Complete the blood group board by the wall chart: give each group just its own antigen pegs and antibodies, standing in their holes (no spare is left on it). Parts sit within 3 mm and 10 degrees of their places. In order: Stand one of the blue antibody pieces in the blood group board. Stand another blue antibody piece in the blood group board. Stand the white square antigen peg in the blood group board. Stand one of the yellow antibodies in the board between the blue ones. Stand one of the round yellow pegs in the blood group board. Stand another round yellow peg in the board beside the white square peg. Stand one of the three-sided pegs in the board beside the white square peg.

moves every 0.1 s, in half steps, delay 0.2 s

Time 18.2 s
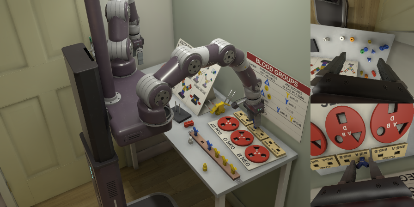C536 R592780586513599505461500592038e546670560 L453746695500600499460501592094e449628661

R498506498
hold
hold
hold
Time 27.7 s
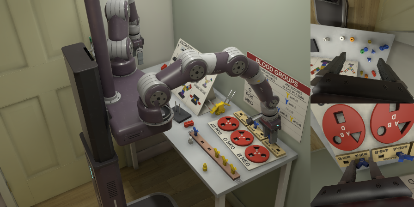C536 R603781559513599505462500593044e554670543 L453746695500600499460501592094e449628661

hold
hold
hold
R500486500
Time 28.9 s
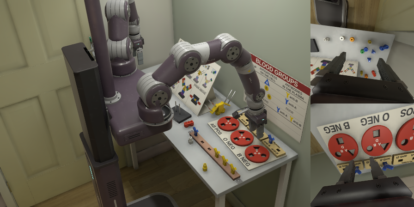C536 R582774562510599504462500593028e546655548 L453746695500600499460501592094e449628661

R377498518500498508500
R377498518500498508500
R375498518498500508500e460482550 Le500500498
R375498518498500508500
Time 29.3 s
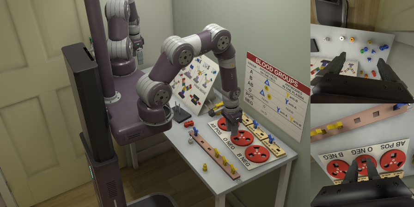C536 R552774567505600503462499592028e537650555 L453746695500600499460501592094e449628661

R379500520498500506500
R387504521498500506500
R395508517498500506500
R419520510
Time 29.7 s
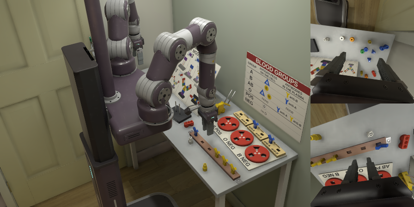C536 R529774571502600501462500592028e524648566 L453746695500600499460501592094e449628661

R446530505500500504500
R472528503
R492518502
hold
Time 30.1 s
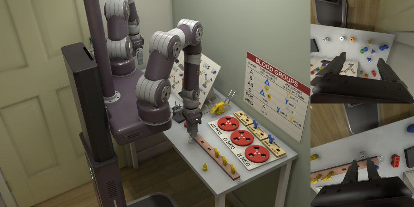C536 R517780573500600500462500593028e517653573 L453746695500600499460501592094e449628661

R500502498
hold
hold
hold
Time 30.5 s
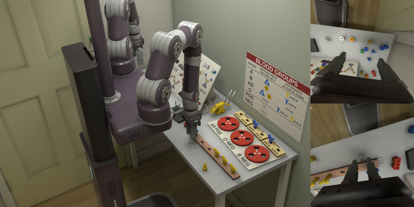C536 R517781573500600500462500593028e517654573 L453746695500600499460501592094e449628661

R498506498
R498514498
R498520498
R498522498
R500518498
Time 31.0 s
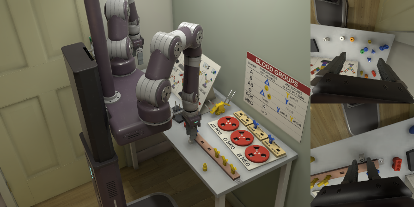C536 R517784573500600500462500593028e518657574 L453746695500600499460501592094e449628661

R500510498
hold
R498500498
R498500498500500500480
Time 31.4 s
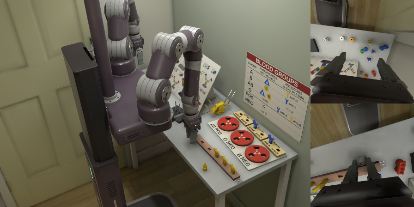C536 R517787573500600500462500593028e518660575 L453746695500600499460501592094e449628661

hold
R500498498
hold
hold
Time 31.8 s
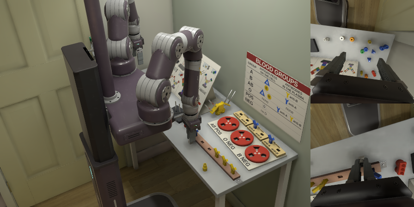C536 R517787573500600500462500593013e518660575 L453746695500600499460501592094e449628661

hold
R500486498
R500470498
R500448498
R502434500
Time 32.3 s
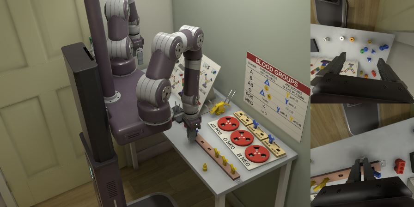C536 R517784573500600500462500593013e518657574 L453746695500600499460501592094e449628661

R518438509
R539452520
R564478535500502500500
R586500548
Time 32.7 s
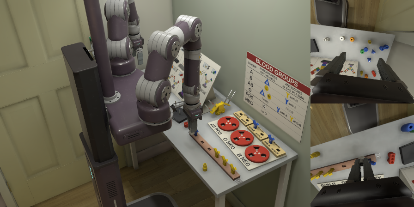C536 R522770576500600500462500593013e517645570 L453746695500600499460501592094e449628661

R598514555500502500500
R602518555
R598520551500502498500
R588522544
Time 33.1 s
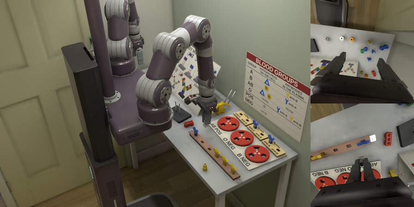C536 R541773587499600500463500593013e526650571 L453746695500600499460501592094e449628661

R568522535502502498500
R549520526
R525516513
R508512502
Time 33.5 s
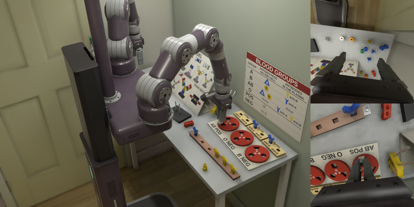C536 R556778596499600500465500594013e533660572 L453746695500600499460501592094e449628661

R502506500
hold
hold
hold
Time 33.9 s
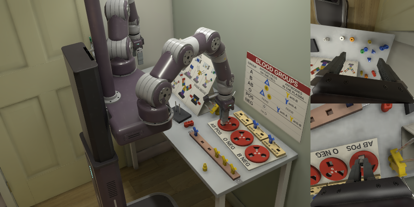C536 R557780596500600500465500594013e533662572 L453746695500600499460501592094e449628661

hold
R498502498500504500500
R498504498
R500504498500502498500
R500504498
R498506498
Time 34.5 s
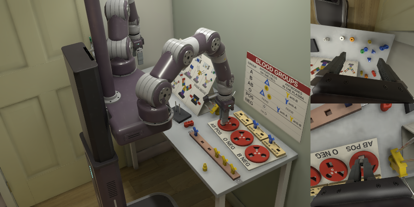C536 R557780596500600500466500594013e533663573 L453746695500600499460501592094e449628661

R498508498
R500510498
R500512498500500500504
R498510498
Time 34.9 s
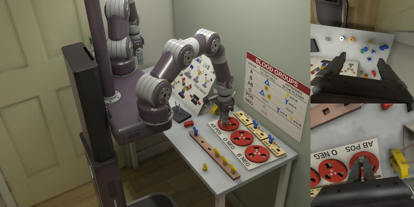C536 R557782596500600500467500594013e534664573 L453746695500600499460501592094e449628661

R498506496
hold
hold
hold
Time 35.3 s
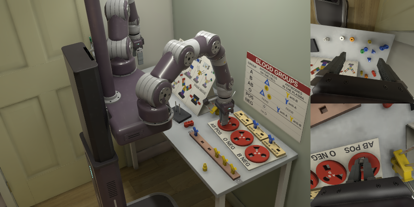C536 R557784596500600500467500594013e534666573 L453746695500600499460501592094e449628661

hold
R498500498500500500515
hold
hold
hold
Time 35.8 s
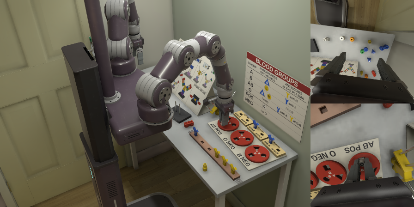C536 R557785596500600500467500594028e534666573 L453746695500600499460501592094e449628661

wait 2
R500484498
R498470494
R491464472502498498500
R483466445502496498500
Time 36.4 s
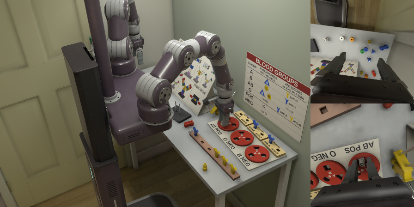C536 R558782596501600500467500594028e533663573 L453746695500600499460501592094e449628661

R472474415502494496500
R465482390504492494518
R462486380504490494500
R460488378502490492500
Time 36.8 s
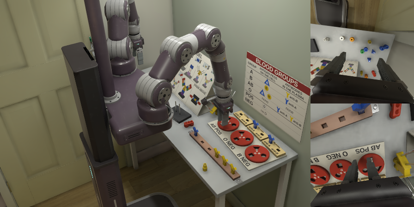C536 R552776579504600503463499593047e534653564 L453746695500600499460501592094e449628661

R462490380502492492500
R463490384500492492500
R470496405498494492500
R477504427496496494500
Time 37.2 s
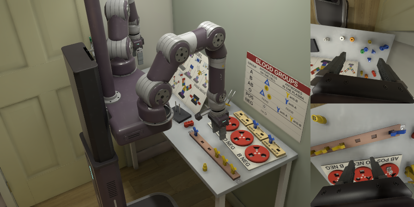C536 R545774557509599506457498590046e536647549 L453746695500600499460501592094e449628661

R484510455496498496500
R493512482498498498500
R498508494
hold
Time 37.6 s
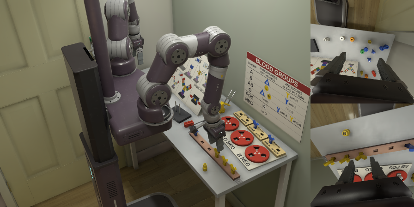C536 R541775544513599505454501589046e538649542 L453746695500600499460501592094e449628661

hold
hold
hold
R498508498
R498518496
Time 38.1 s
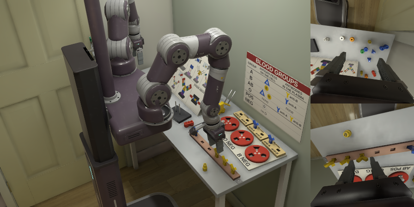C536 R541776544513599505454502589046e538650542 L453746695500600499460501592094e449628661

R500524496
R500524498
R500520500
R498512498
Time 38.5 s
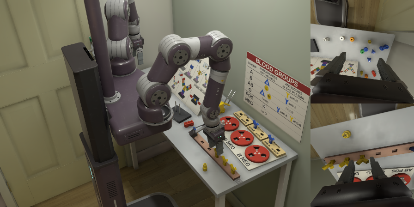C536 R542781544513599505454502589046e540655543 L453746695500600499460501592094e449628661

R498504498
hold
hold
R500500498500500500485
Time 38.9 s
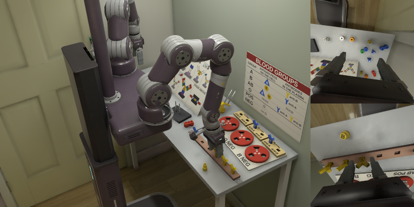C536 R541782544513599505454502589046e541657543 L453746695500600499460501592094e449628661

hold
hold
hold
hold
R498498498500500500504
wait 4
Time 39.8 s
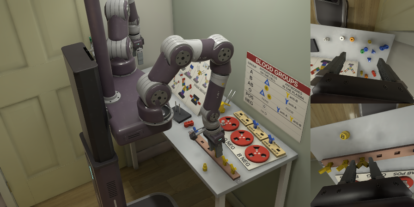C536 R541782544513599505454502589038e541657543 L453746695500600499460501592094e449628661

R500486498
R502470498
R512456505502502500500
R529454513
R561464529500502500500
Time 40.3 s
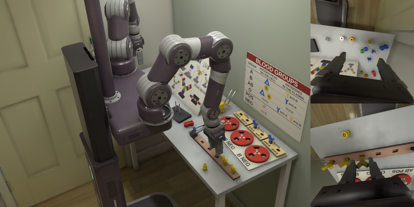C536 R543775545513599505455501589038e539651543 L453746695500600499460501592094e449628661

R590480544500504500500
R606492553502506500500
R612496555
R612498555502504498500
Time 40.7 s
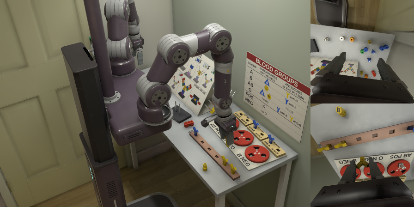C536 R560772553512599505457501590038e540647545 L453746695500600499460501592094e449628661

R612500555502506498500
R608500553502506498500
R600504549502504498500
R580512540500504498500
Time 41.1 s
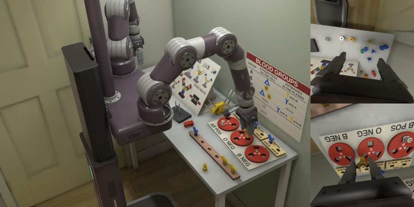C536 R587772567512599505461500592038e545655549 L453746695500600499460501592094e449628661

R557520527
R531520513
R510516502502500498500
hold
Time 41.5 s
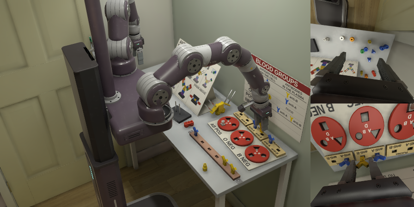C536 R598775573513599505462501592038e549665552 L453746695500600499460501592094e449628661

R498502496
hold
hold
hold
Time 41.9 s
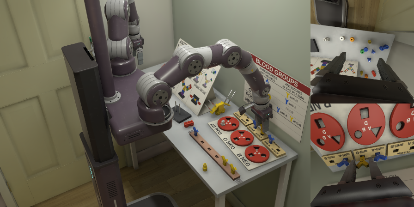C536 R598776573513599505462500592038e550666552 L453746695500600499460501592094e449628661

R498502498
R498504498
R498504498
R498504498
R498506498
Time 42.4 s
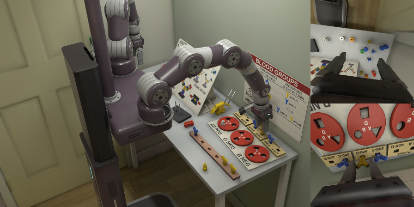C536 R598777573513599505462500592038e550667552 L453746695500600499460501592094e449628661

R500508498
R500510498
R498512498
R498510498
